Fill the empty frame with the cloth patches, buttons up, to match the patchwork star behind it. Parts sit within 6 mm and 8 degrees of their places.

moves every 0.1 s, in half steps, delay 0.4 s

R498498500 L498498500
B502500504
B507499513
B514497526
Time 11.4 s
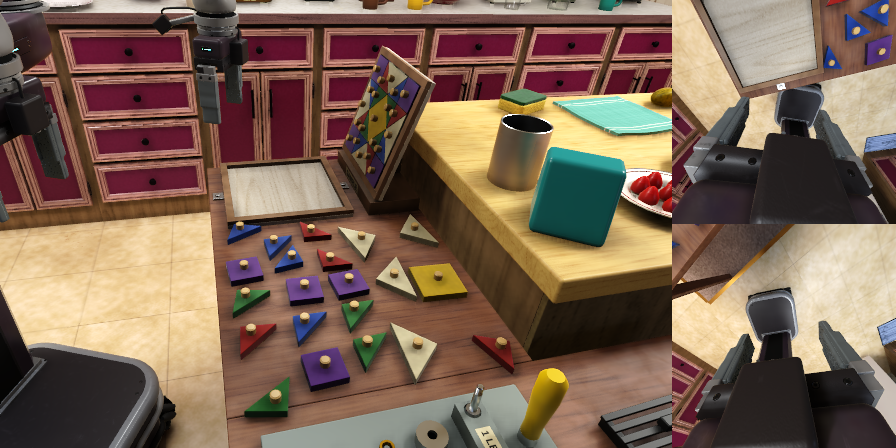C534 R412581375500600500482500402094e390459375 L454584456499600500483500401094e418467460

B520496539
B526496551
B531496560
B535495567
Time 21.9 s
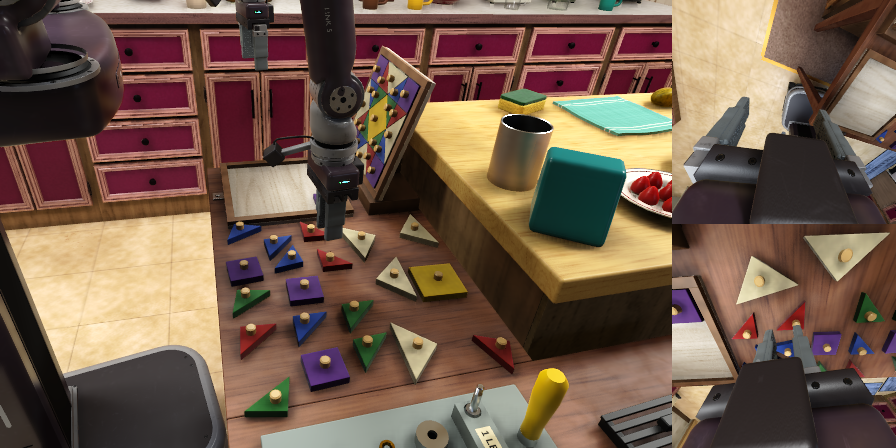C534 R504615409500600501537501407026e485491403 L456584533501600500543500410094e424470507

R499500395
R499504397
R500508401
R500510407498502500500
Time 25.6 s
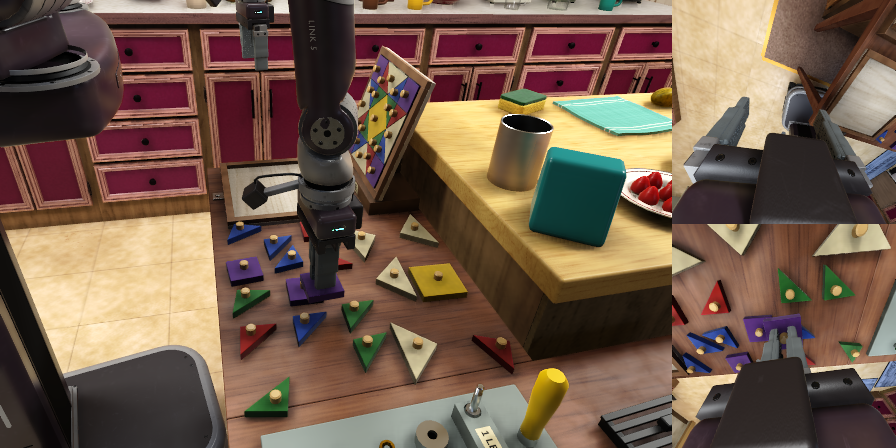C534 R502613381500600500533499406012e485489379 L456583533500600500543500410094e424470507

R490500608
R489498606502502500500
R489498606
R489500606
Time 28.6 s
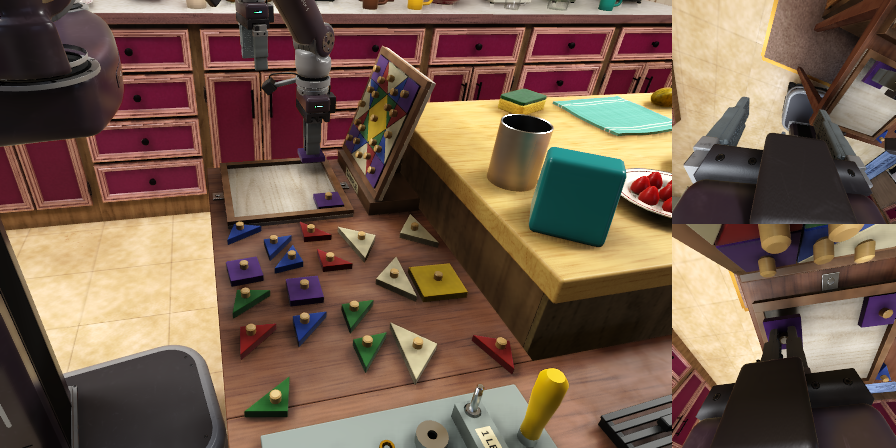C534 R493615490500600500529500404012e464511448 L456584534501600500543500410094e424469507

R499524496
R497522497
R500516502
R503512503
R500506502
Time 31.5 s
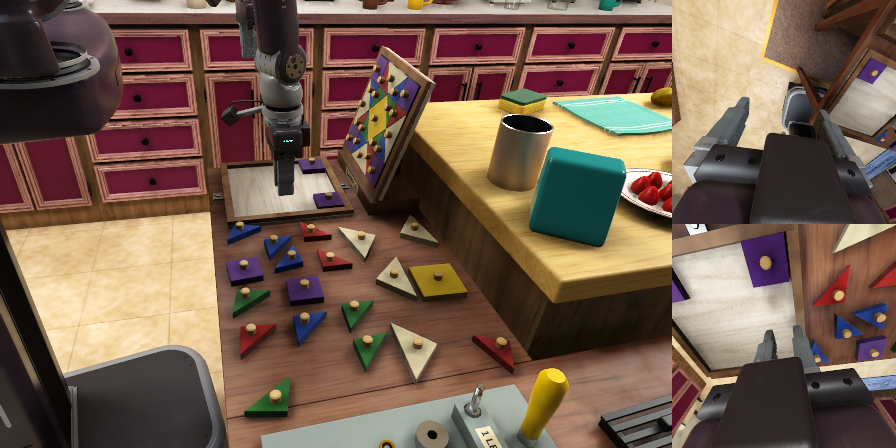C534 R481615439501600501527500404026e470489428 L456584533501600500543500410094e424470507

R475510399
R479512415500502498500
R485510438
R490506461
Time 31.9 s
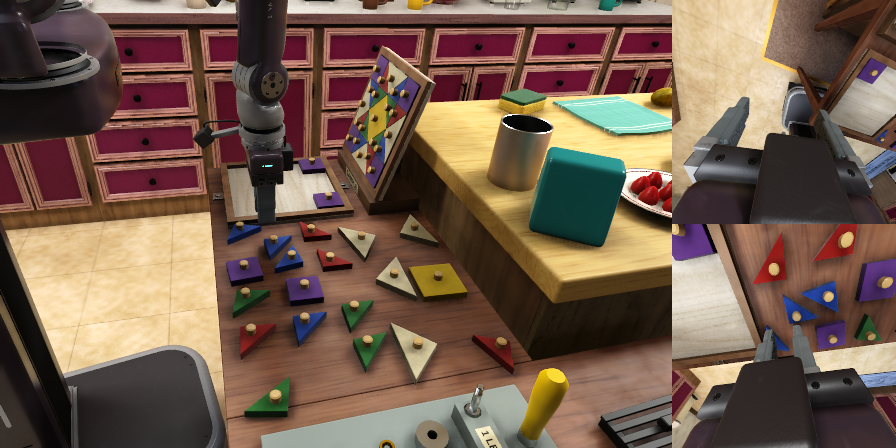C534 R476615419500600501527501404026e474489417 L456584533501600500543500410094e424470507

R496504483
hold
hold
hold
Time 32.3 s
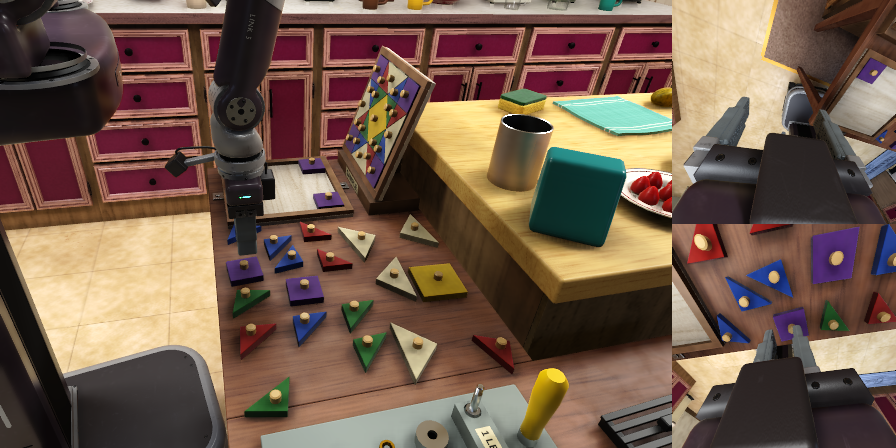C534 R471617400500600501526501403026e479492401 L456583533501600500543500410094e424470507

hold
hold
hold
R500500500
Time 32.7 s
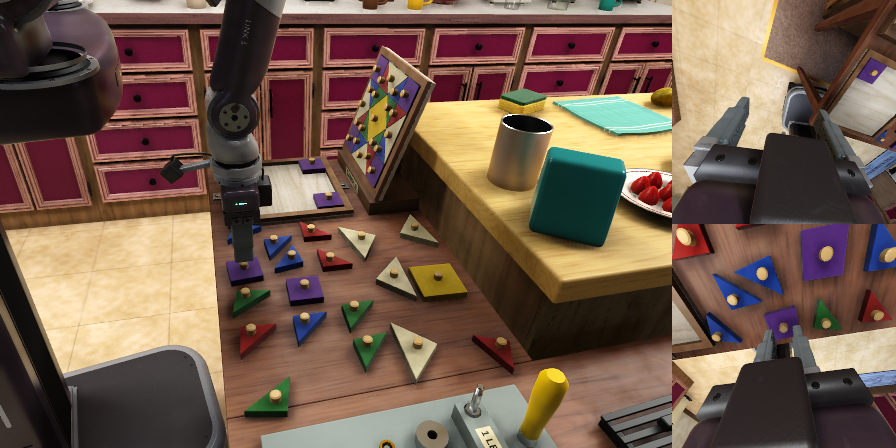C534 R471618399500600500526500403026e480492400 L456584533501600500543500410094e424470507

Re532506513
R498500500
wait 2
R498516499
R496532499
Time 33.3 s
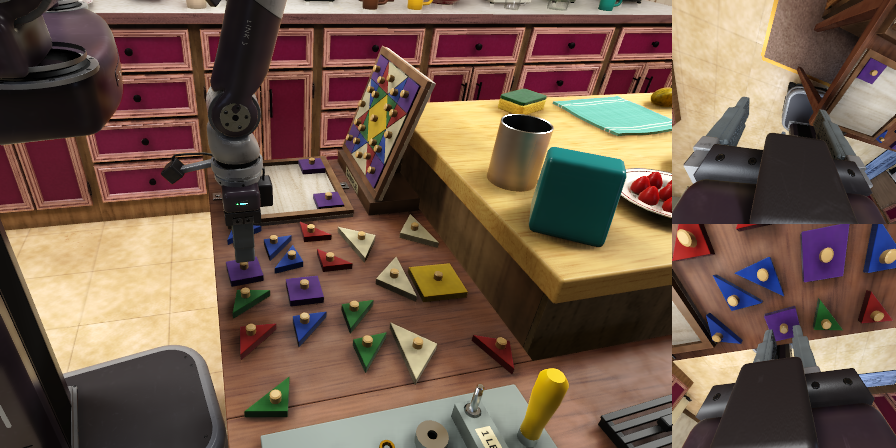C534 R471618399500600500526500403026e480492401 L456583533501600500543500410094e424470507

R498530499
R500522498500500500500
R498512499
hold
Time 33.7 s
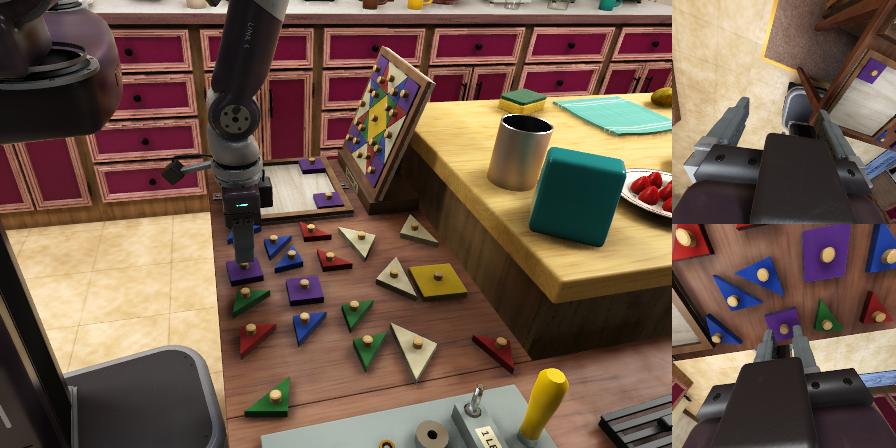C534 R471620399500600500526500403026e481494401 L456583533501600500543500410094e424470507

hold
hold
R500498500500500500474
hold
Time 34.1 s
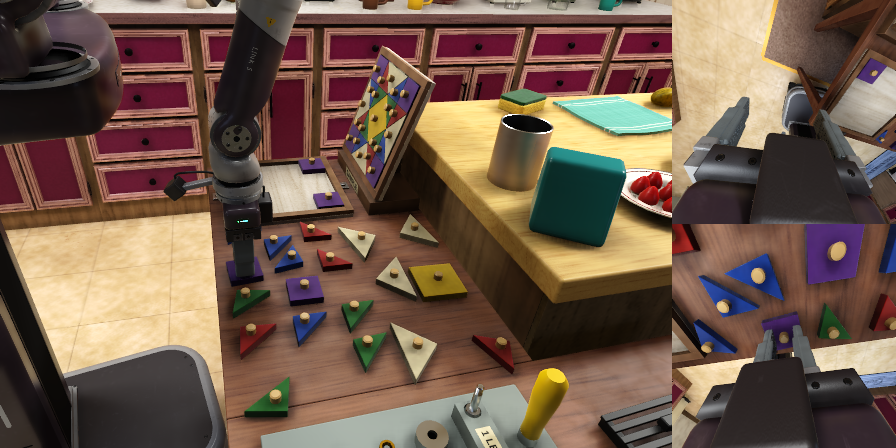C534 R471625399500600500526500403026e483500402 L456584533501600500543500410094e424470507

hold
hold
R498486499
R498462499
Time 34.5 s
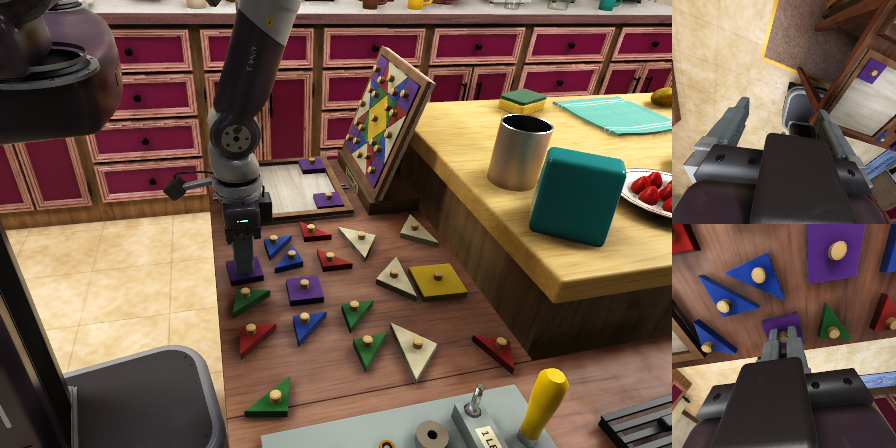C534 R471625399500600500526500403012e483500402 L456583533501600500543500410094e424470507

R499454511
R496462532500502500500
R494470557500504500500
R489474581500504500500
R489482597500506500500
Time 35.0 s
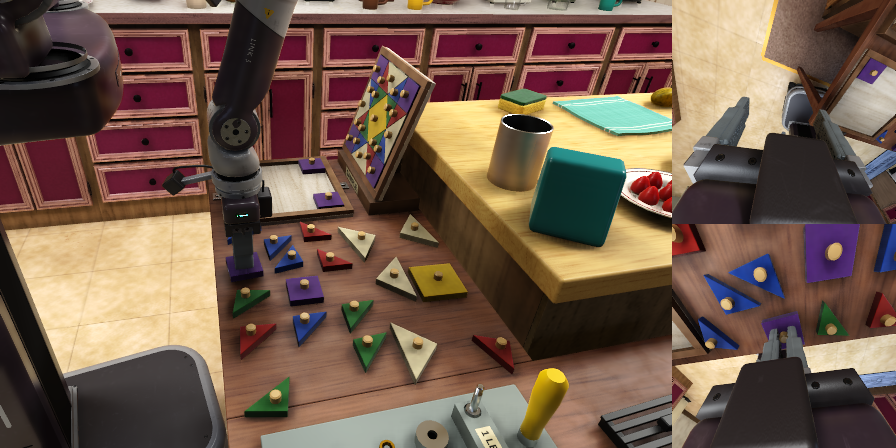C534 R471621399500600500526500403012e482496401 L456584533500600500543500410094e424470507

R489492604502506501500
R488502602502506501500
R489508597502506500500
R490508583502504500500e473512558 Le500504500
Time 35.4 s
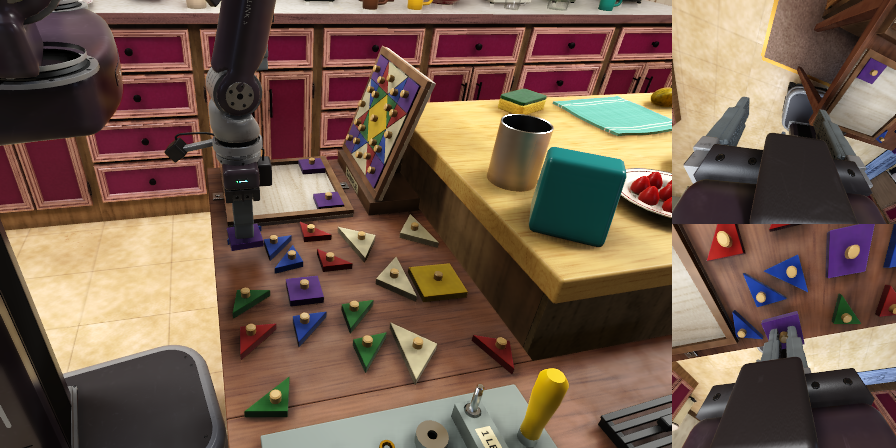C534 R470614411501600499524499403012e474488414 L456583533500600500543500410094e424470507

R493506562502504500500e483510541
R497504538e489508521
R500502516e496504507
R500500502e500502500
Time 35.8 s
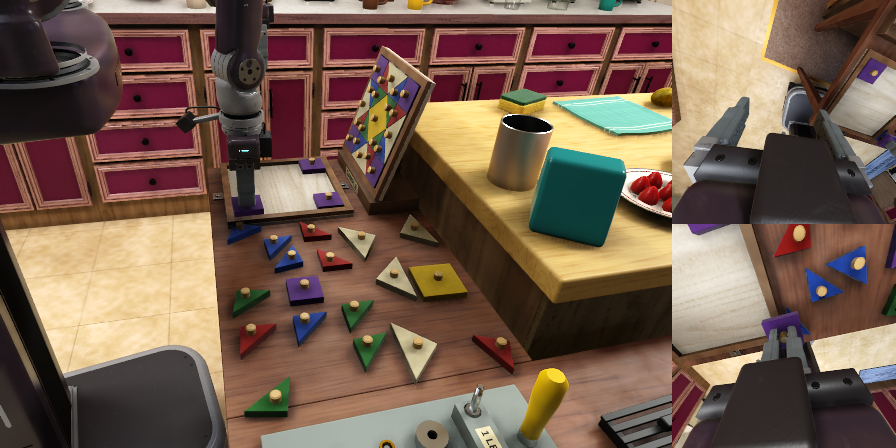C534 R467614433500600499519499402012e464488431 L456584533501600500543500410094e424470507

Re501502498
hold
hold
hold
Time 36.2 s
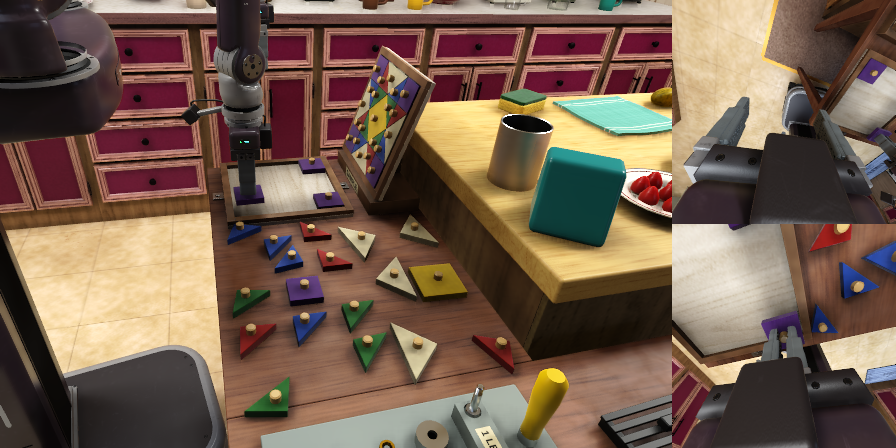C534 R466615443500600500517500401012e461489437 L456584534501600500543500410094e424470506

hold
hold
R499500496
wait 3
R498510499500506500500
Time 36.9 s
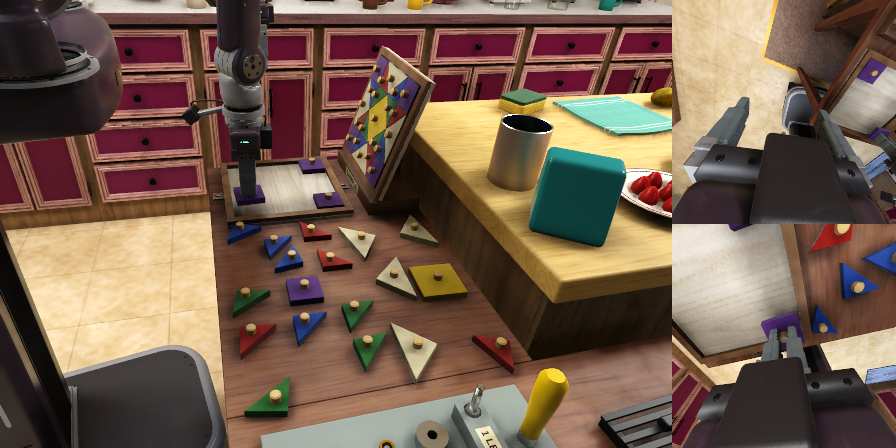C534 R466615443500600500517500401012e461489437 L456584534501600500543500410094e424470506

R496522499500512500500
R495526497
R497522497
R497516495502502500500
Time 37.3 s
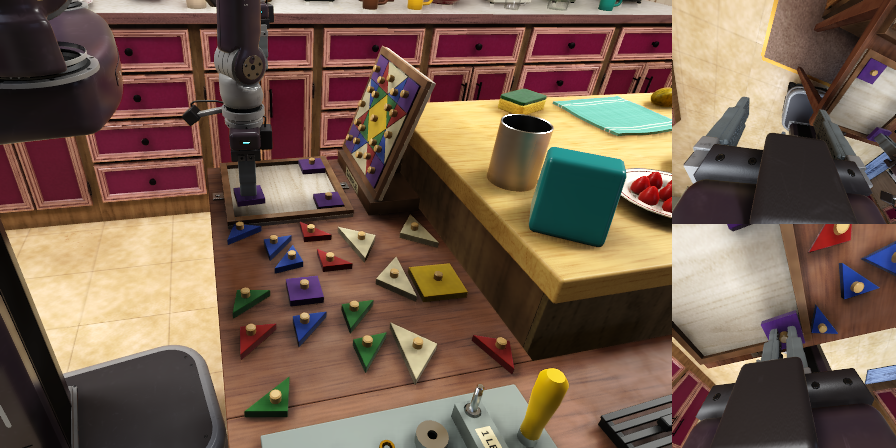C534 R466616443500600500516500401012e461490437 L456584533501600500543500410094e424470507

R496510493
R497506495
hold
R499500496
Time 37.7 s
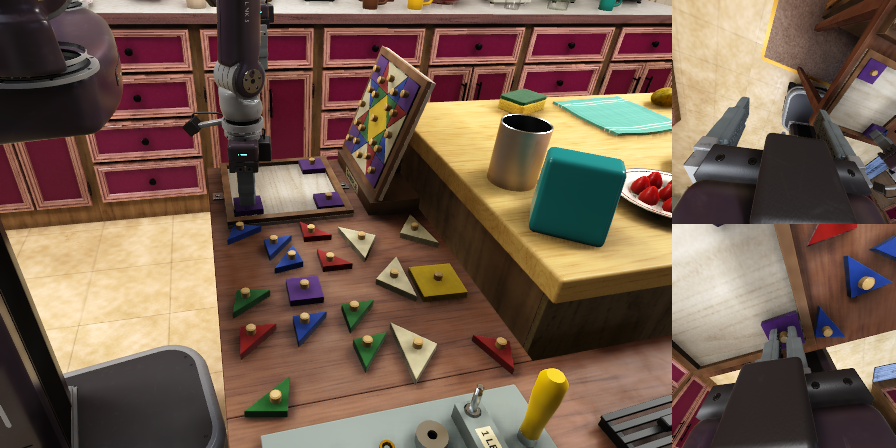C534 R465621443500600500512500401012e462495438 L456584534501600500543500410094e424470507

hold
hold
hold
R500500498500500500510
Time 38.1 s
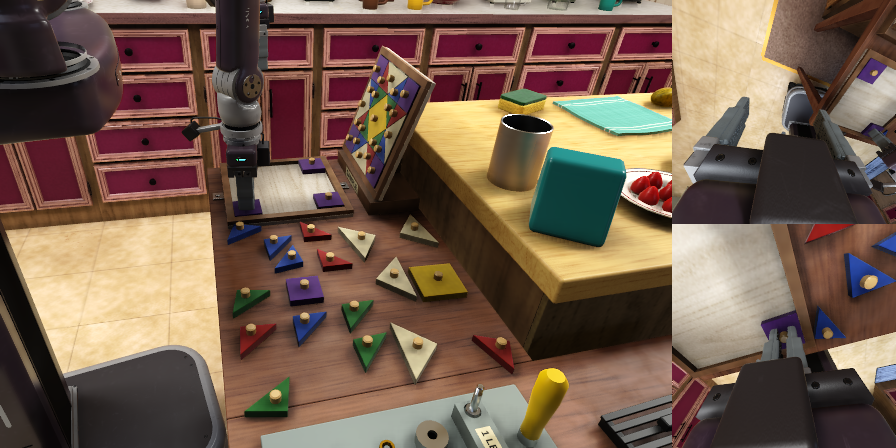C534 R465623442500600500511500401012e462497438 L456584533501600500543500410094e424470507

R500500498500500500506
hold
hold
R498486499
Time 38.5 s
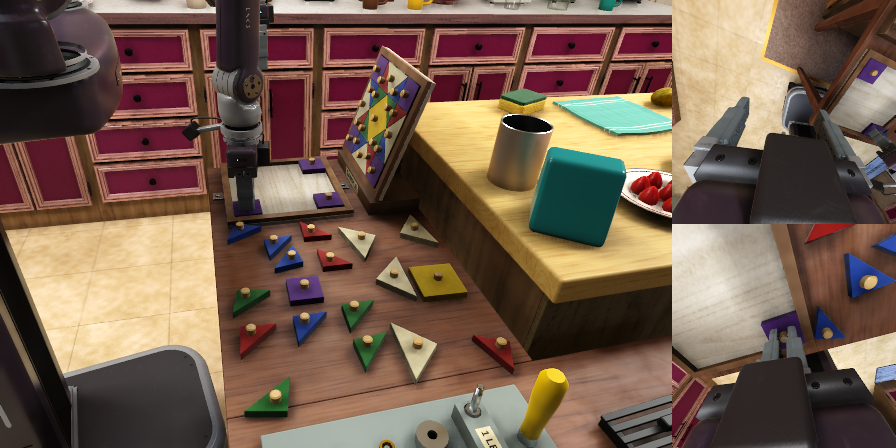C534 R465623442500600500511500401012e462497438 L456584534501600500543500410094e424470507

R498462499
R505456488
R516470471500498500500
R527486450
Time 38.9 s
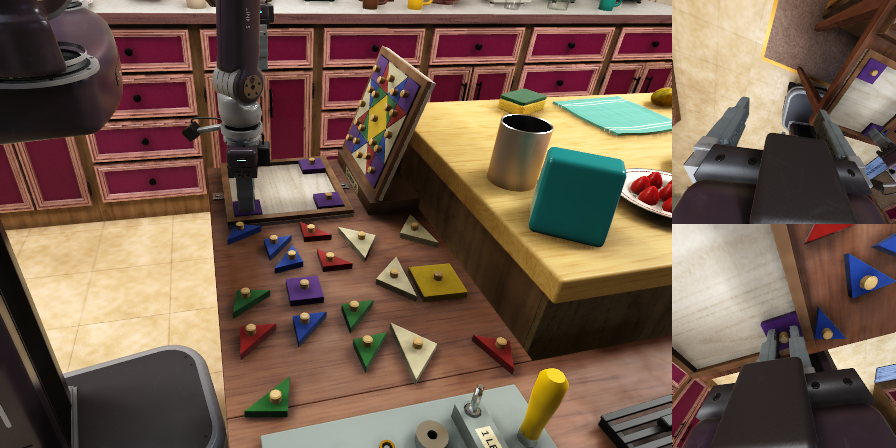C534 R465623442500600500511500401018e462497438 L456584534501600500543500410094e424470507

R538494431500498500500e554494452 Le500502498
R544498419500498500508
R547500414500496500500
R545500415
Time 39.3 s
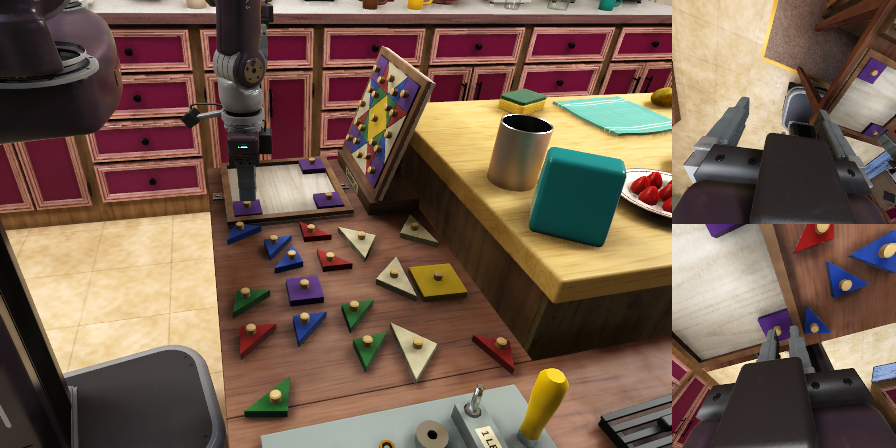C534 R467615438501600500512500401018e462490434 L455584534501600500543500410094e424470507

R545500417498498499500
R547500416498498499500
R547502416
R546506419500498500500
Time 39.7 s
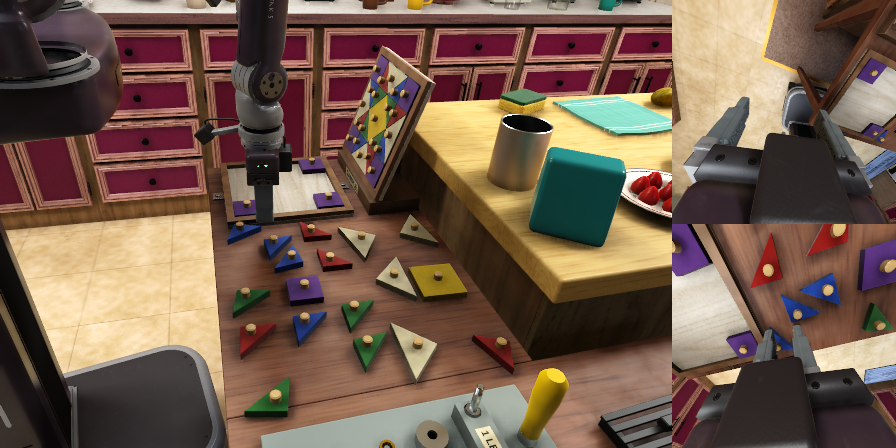C534 R479615418500600501514501401026e477489416 L456584533501600500543500410094e424470506

R543510423500496500500
R536510436
R529508452498498499500
R521504470
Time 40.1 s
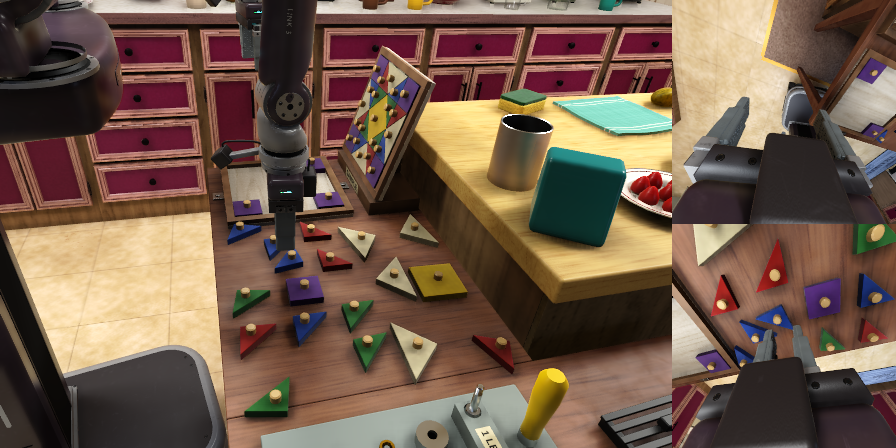C534 R488616402500600501515501401026e483489402 L456583533501600500543500410094e424470506

hold
R504498499
hold
hold
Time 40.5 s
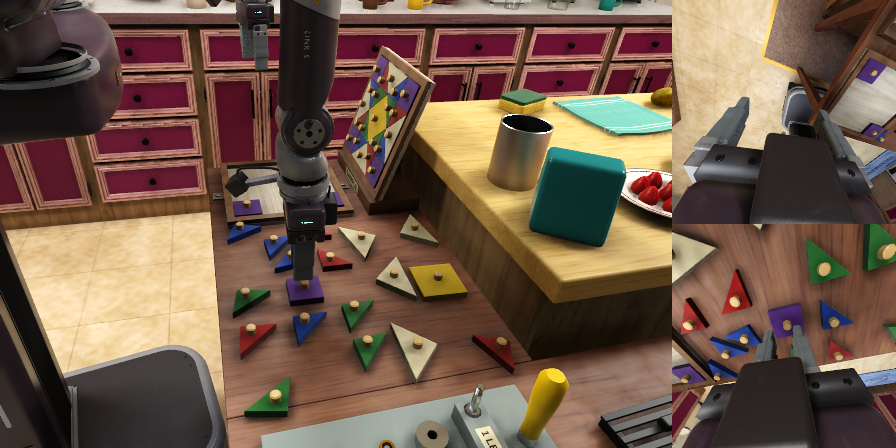C534 R495618389500600500517500402026e487492388 L456583533501600500543500410094e424470506

hold
hold
hold
hold
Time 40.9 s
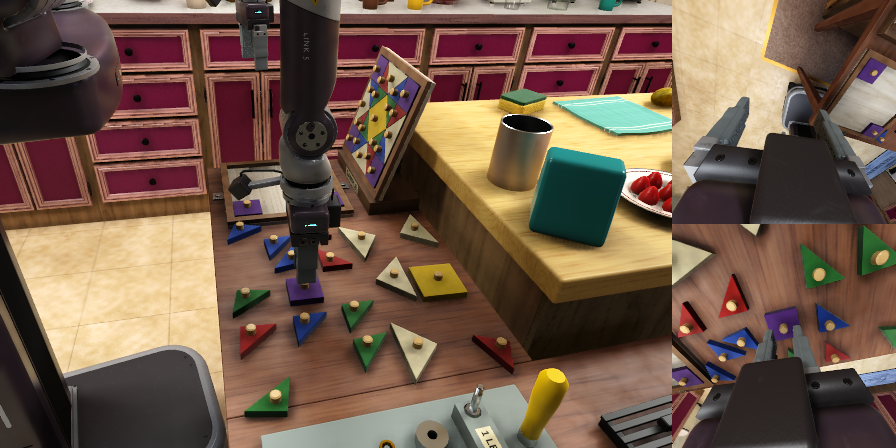C534 R496618388500600500517500402026e486493388 L456583533501600500543500410094e424470506

R496500501
hold
R498498500
Re510498500
hold
R498502499
R498514499e516514500 Le500504500
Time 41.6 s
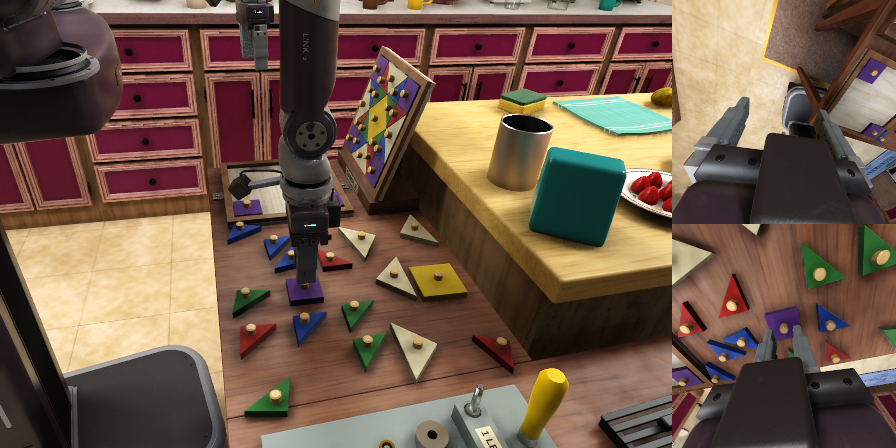C534 R496618389500600500517500402026e486493388 L456583533501600500543500410094e424470506

R498526500e521526501
R500528500e515528501
R500520498
R498510499
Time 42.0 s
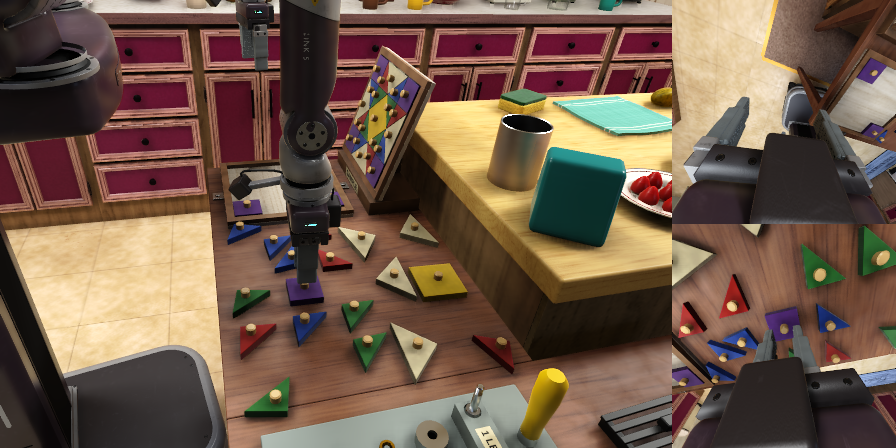C534 R496619389500600500517500402026e487494388 L456583533501600500543500410094e424470506

hold
hold
hold
R500498500500500500474
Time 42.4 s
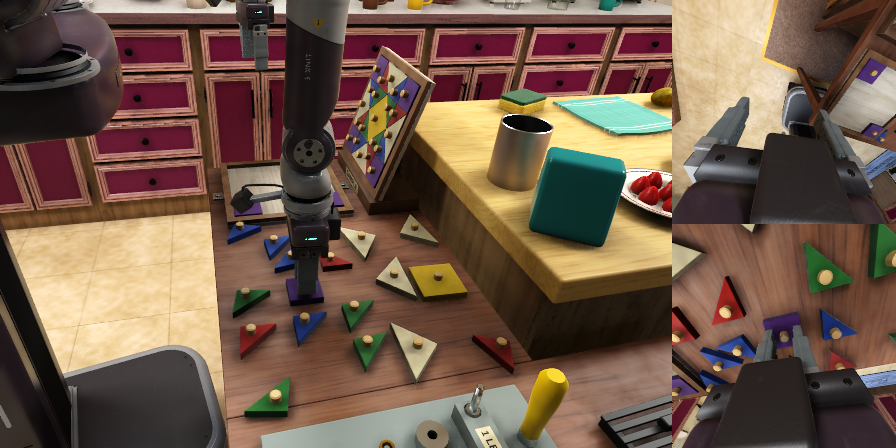C534 R496624389500600500517500402026e489498388 L456583533501600500543500410094e423470506

hold
hold
hold
R498494499
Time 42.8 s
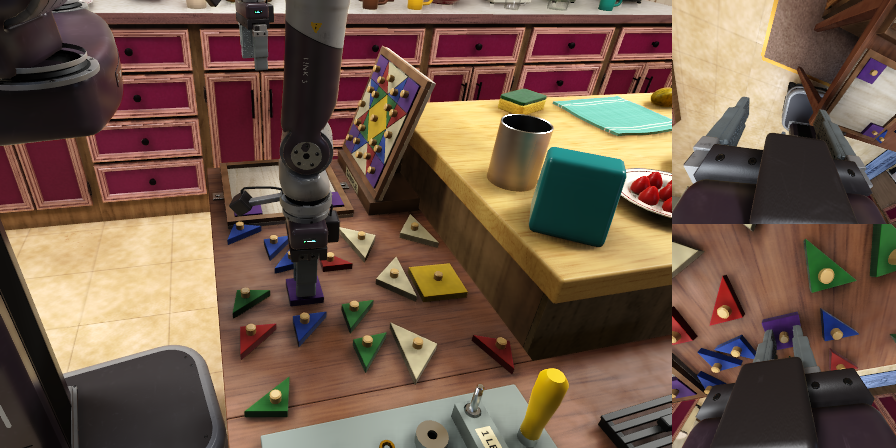C534 R496625389500600500517500402026e489499388 L456583533501600500543500410094e423470506

R498474499
R497454503
R491456521
R481466540
R472472563
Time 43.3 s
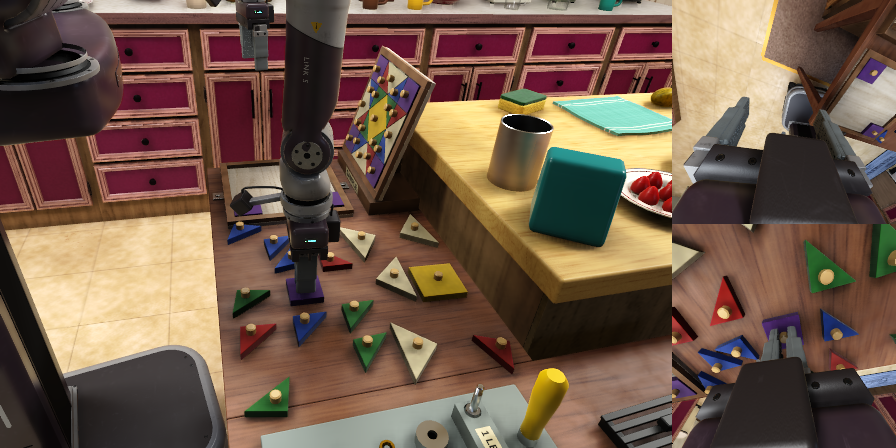C534 R496624389500600500517500402012e489498388 L456583533501600500543500410094e423470506

R464478581
R461486590500498500500
R459494593e476496545 Le507496504
R459498593
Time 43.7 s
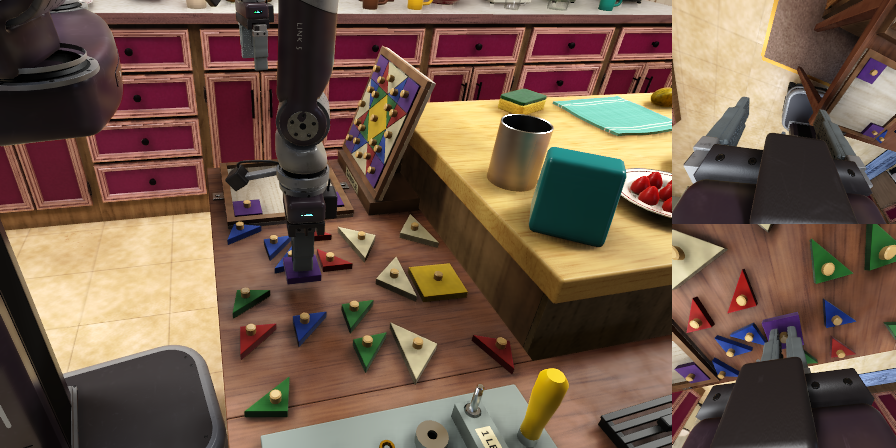C534 R493615395500600500517500401012e485488396 L456583533500600500543500410094e423470506

R462498594
R460500595502498501500
R462498596502498501500
R462496596
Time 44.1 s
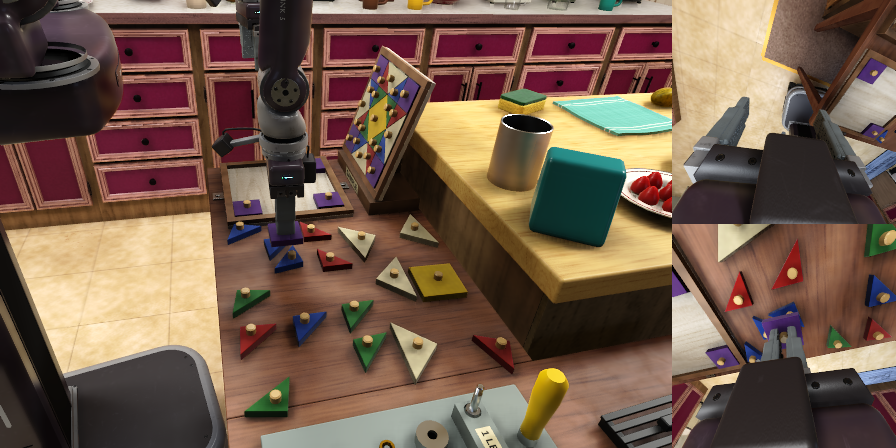C534 R485613412500600499518499402012e479487410 L456583533500600500543500410094e424470506

R462496596
R460498596500498500500e445506559
R462498598
R462498596
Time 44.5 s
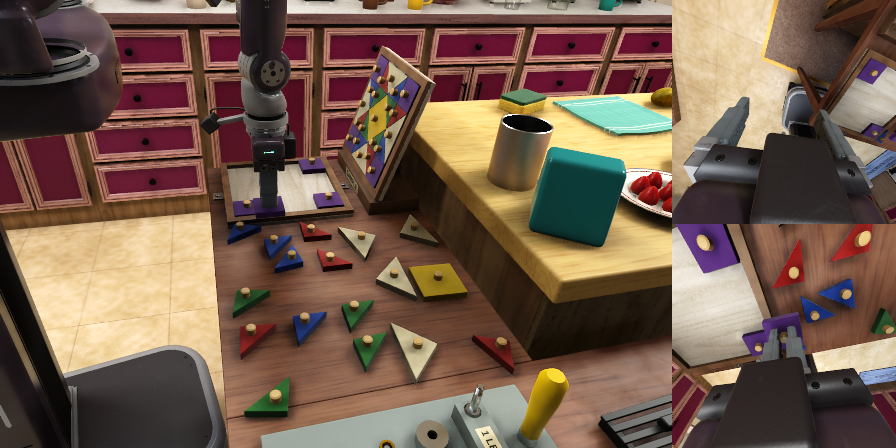C534 R476613433500600500519500402012e469487427 L456584533501600500543500410094e424470507

R457502593
R461506590
R463508583502498500500
R471506565
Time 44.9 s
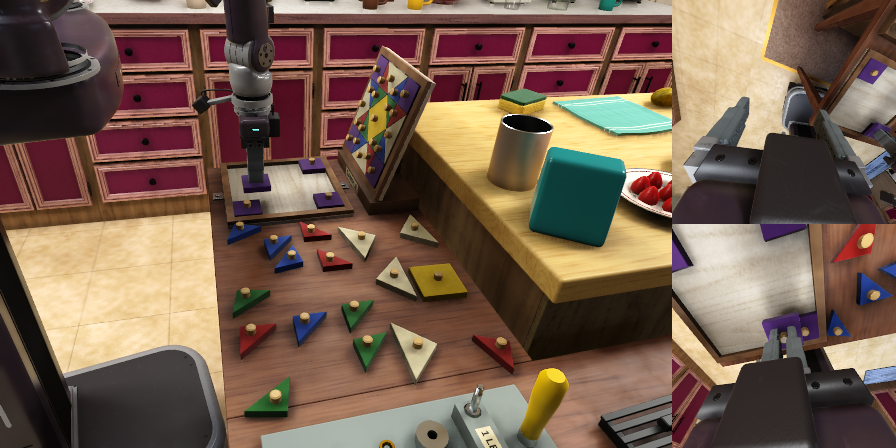C534 R467613454500600499520499402012e458489440 L456584534500600500543500410094e424470506

R480504544
R489504521
hold
hold
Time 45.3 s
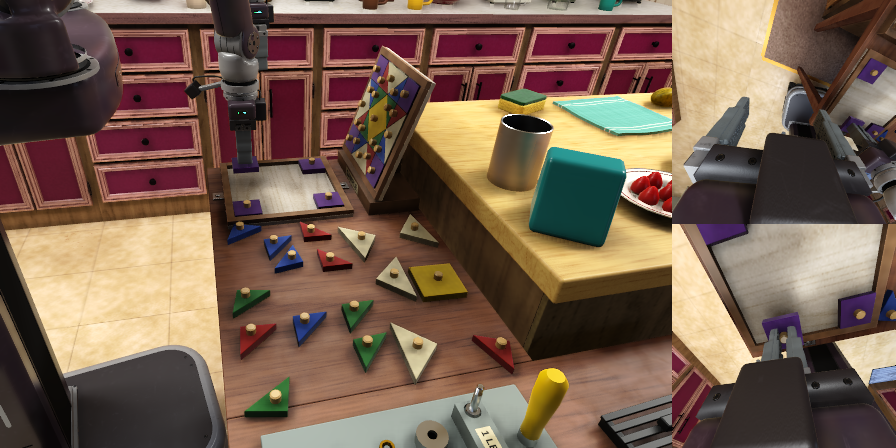C534 R458614475501600499521499402012e446494451 L456584534501600500543500410094e424470506

hold
hold
R500500498
R500502498
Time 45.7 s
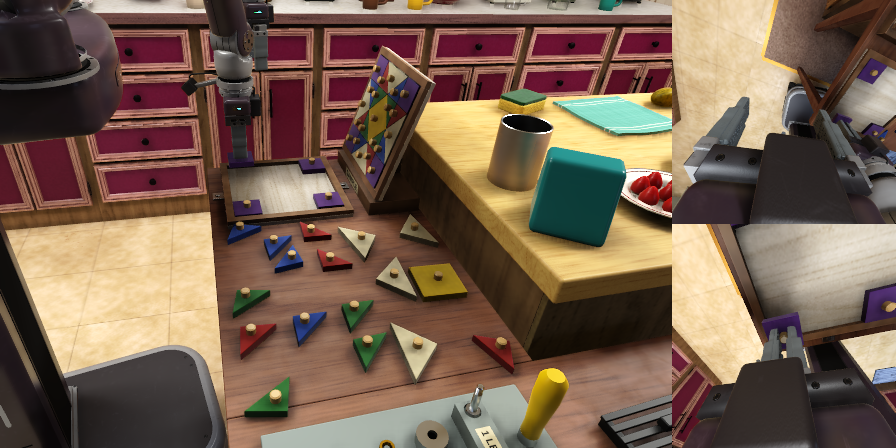C534 R456615480500600500521500402012e445495452 L456584534501600500543500410094e424470506

R500510498
R500522498
R500526498
R499522496
R498516499
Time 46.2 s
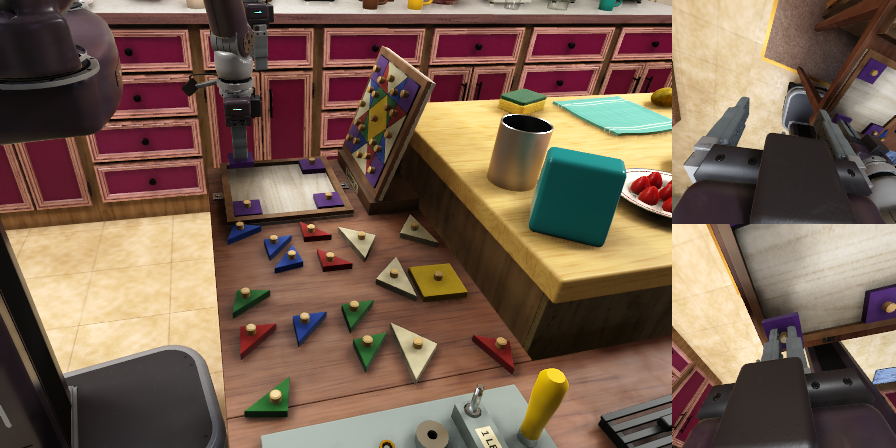C534 R456616480500600500521500402012e445497453 L456584534501600500543500410094e424470506

R494510500
R496504499500498500500
R498502499
hold
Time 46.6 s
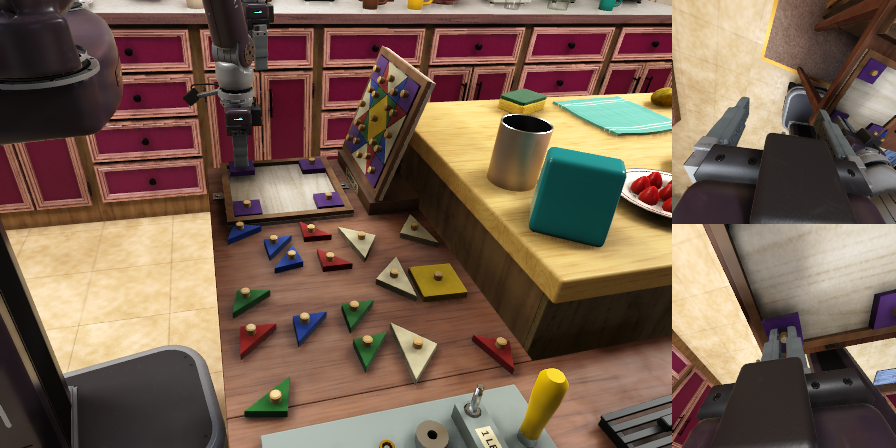C534 R456621480500600500521500402012e446500454 L456584534501600500543500410094e424470506

hold
R500502498500500500510
R500502498500500500506
hold
